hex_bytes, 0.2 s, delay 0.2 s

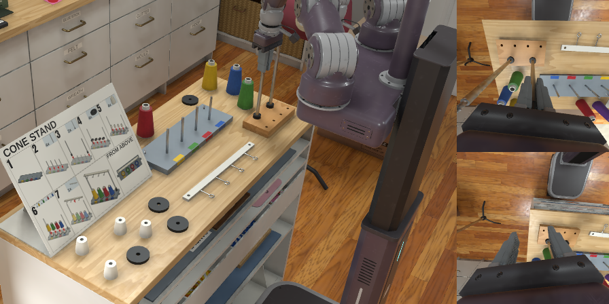R 413 986 1924, 0 100 0, -27 0 -96, 60. L 205 986 1844, -1 100 0, -66 0 -75, 11. Base. Camera 1188, 5 59 81, 100 -9 0

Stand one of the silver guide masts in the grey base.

8008008008008008005D0802809761800800800FFF800800800
